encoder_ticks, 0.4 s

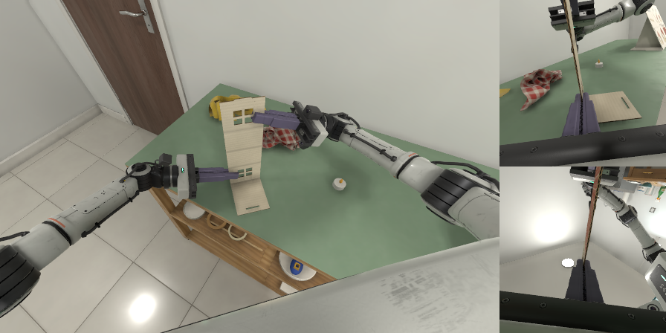R joints 41 38 -49 61 -12 82 74, 514 -130 1043, 0 94 34, -100 0 0, 2. L joints 49 20 -72 55 -37 53 -105, 515 -61 834, 0 -96 -26, -100 0 0, 2. Torso joints 386. Base. Head -14 52. Camera 143 -18 1348, 60 -15 -79, -24 -97 0
2519,2484,1488,2742,1913,2985,2888,2,2600,2278,1226,2669,1626,2652,859,2,386,0,0,2048,1888,2641

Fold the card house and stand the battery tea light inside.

2505,2485,1508,2754,1881,3026,2767,0,2600,2278,1226,2669,1626,2651,858,0,386,0,0,2048,1889,2640
